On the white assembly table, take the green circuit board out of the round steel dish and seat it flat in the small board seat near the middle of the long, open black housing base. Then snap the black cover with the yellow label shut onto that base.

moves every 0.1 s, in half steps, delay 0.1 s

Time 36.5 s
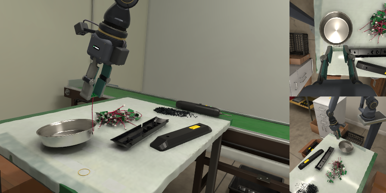C512 R472526379470594517549500587031e454411346

hold
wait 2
R500498500
hold
hold
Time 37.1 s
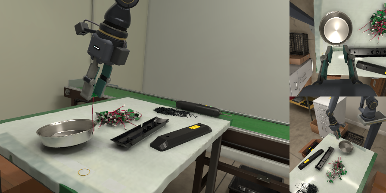C512 R472526379470594517549500587031e454411346

hold
hold
hold
hold
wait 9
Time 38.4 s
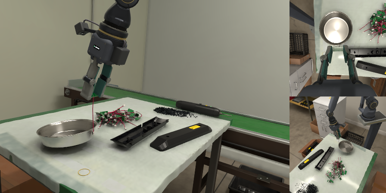C512 R472526379470594517549500587031e454411346

R502500500
hold
hold
hold
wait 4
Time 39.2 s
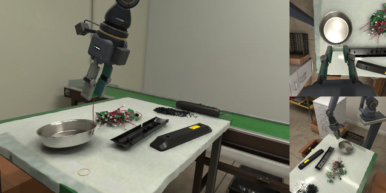C512 R472526379470594517549500587031e454411346

hold
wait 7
R502498500
hold
hold
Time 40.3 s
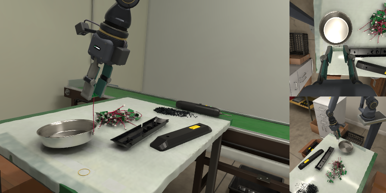C512 R472526379470594517549500587031e454411346

hold
hold
hold
hold
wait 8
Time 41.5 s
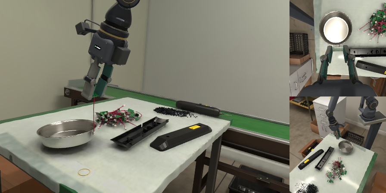C512 R472526379470594517549500587031e454411346

hold
hold
hold
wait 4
R502500498
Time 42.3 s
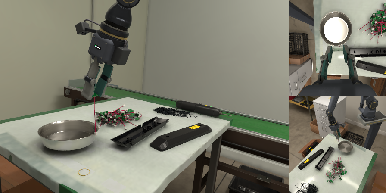C512 R472526379470594517549500587031e454411346

hold
R500500500
hold
hold
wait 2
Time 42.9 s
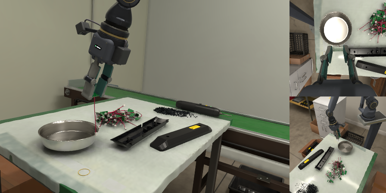C512 R473526379470594517549500587031e454411346

hold
hold
hold
hold
hold
hold
hold
R502500500
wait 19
R502498498502494498500e499500490
R502496498504486494500
R504494498504478492500
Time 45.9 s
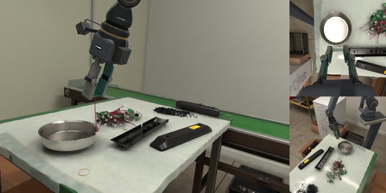C512 R473525379471594517546499589031e454411345

R504492498506470492500
R504490498506466492500
R504492498505466490500
R504492498507464490500
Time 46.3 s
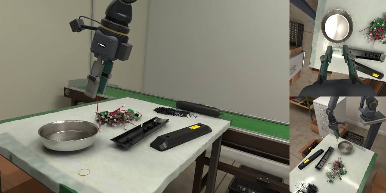C512 R474524379474595514524493597031e453409344

R504494498507460490500
R504496498507454488500
R506498496507448486500
R508500496505446486500
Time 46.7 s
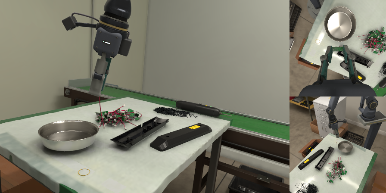C512 R475523378477597512496487599031e452408343

R508500496505446486500
R506500498505444488500
R506500498503444488500
R506500498503444488500
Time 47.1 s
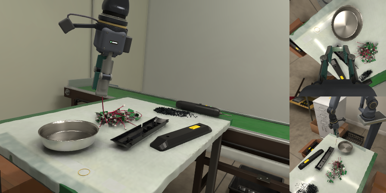C512 R476522377484598507449485585031e451408341

R506500496503444488500
R506500496501444490500
R508500496499444490500e503502490
R506500498499444490500
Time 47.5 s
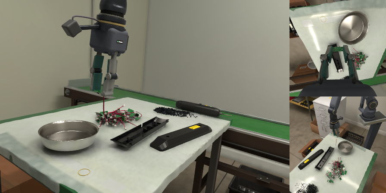C512 R478522376490599503417490555031e451408340

R506500498500444492500
R506500496498444492500
R506500496498444492500
R506500498496444492500
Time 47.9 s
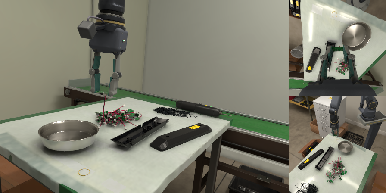C512 R479522376496600499401496515031e451408339

R508500498496444492500
R506500496496442494500
R506500496494442494500
R506500496492444494500
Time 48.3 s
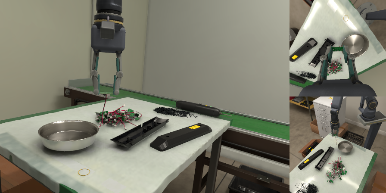C512 R481522375503600496404501471031e452408338

R506502498492444496500
R508504496492446496500
R508512494492450496500
R510536493494466498500
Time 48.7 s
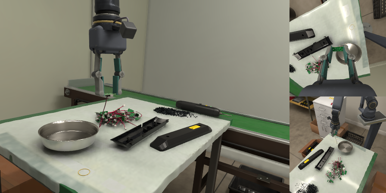C512 R482523374509599492425501434031e453409339

R512558491496484500500
R512562491500494500500
R512556491e533538508
R514548491e528534506
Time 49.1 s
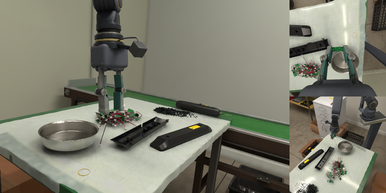C512 R485535372510599491434499425031e461417341

R515540489e524530505
R525530481e520526493
R536524472e517524481
R542522468e517526475
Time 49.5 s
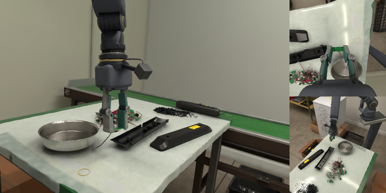C512 R489544369510599491434500425031e466424340

R544522465e516526473
R540528468e517530479
R532534472e519532485
R523538481e518534495
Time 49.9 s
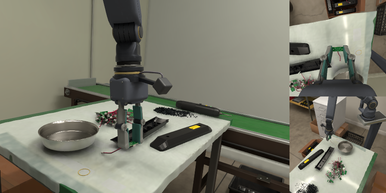C512 R497548362509599491433500425031e469429336

R516540491e516532503
R508532496e512526507
R504522498e508516506
Re504508504
